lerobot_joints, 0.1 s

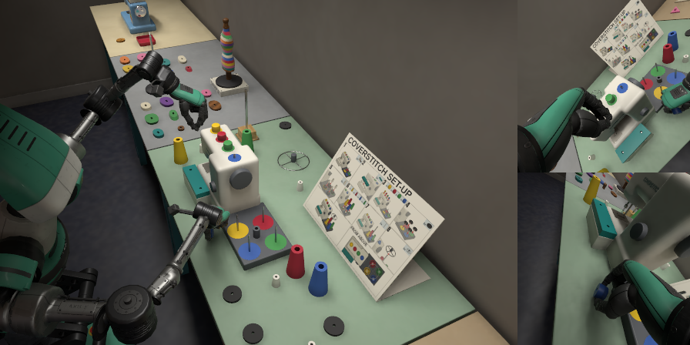R joints 110 20 -90 83 103 -54 -12, 568 94 23, -9 3 -100, 29 96 0, 13, tips 15 27 124, 15 67 125, 7 44 66, -10 41 58, -21 40 52. L joints 141 59 -77 97 87 -98 38, 557 265 318, -1 0 -100, -100 0 1, 0, tips 14 -42 124, 24 -50 125, 6 -51 125, -10 -41 60, -22 -40 55. Torso joints 89. Base. Camera 587 -825 1008, 12 77 -63, 99 -15 0
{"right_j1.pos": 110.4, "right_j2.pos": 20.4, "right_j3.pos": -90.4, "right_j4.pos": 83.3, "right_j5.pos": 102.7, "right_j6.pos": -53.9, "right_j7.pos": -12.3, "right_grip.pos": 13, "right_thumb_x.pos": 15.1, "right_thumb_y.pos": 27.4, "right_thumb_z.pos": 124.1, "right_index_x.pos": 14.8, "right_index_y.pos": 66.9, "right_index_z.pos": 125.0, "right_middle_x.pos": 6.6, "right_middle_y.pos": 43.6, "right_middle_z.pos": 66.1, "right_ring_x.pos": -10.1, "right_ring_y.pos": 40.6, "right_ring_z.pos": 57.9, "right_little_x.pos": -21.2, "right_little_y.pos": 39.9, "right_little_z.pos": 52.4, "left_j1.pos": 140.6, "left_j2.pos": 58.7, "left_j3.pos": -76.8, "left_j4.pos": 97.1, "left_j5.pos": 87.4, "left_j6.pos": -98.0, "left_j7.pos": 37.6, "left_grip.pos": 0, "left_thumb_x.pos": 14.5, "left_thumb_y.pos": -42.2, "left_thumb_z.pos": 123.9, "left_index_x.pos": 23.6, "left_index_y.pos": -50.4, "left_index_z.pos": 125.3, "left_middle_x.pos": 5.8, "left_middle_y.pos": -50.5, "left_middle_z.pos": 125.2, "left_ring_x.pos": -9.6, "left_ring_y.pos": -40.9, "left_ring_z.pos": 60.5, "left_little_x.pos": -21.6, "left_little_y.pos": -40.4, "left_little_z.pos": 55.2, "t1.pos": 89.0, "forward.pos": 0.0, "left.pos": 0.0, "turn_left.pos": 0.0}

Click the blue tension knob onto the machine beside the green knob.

{"right_j1.pos": 112.6, "right_j2.pos": 21.2, "right_j3.pos": -91.9, "right_j4.pos": 87.1, "right_j5.pos": 98.3, "right_j6.pos": -52.4, "right_j7.pos": -9.0, "right_grip.pos": 0, "right_thumb_x.pos": 15.8, "right_thumb_y.pos": 35.6, "right_thumb_z.pos": 122.1, "right_index_x.pos": 15.8, "right_index_y.pos": 58.8, "right_index_z.pos": 123.0, "right_middle_x.pos": 6.6, "right_middle_y.pos": 43.6, "right_middle_z.pos": 64.5, "right_ring_x.pos": -10.4, "right_ring_y.pos": 40.7, "right_ring_z.pos": 57.7, "right_little_x.pos": -20.9, "right_little_y.pos": 40.6, "right_little_z.pos": 51.5, "left_j1.pos": 140.6, "left_j2.pos": 58.7, "left_j3.pos": -76.8, "left_j4.pos": 97.2, "left_j5.pos": 87.4, "left_j6.pos": -98.0, "left_j7.pos": 37.6, "left_grip.pos": 0, "left_thumb_x.pos": 14.9, "left_thumb_y.pos": -46.4, "left_thumb_z.pos": 122.2, "left_index_x.pos": 22.8, "left_index_y.pos": -48.3, "left_index_z.pos": 124.1, "left_middle_x.pos": 6.5, "left_middle_y.pos": -48.6, "left_middle_z.pos": 124.5, "left_ring_x.pos": -9.7, "left_ring_y.pos": -40.9, "left_ring_z.pos": 61.1, "left_little_x.pos": -21.1, "left_little_y.pos": -40.0, "left_little_z.pos": 55.6, "t1.pos": 89.0, "forward.pos": -0.1, "left.pos": 0.0, "turn_left.pos": 0.0}
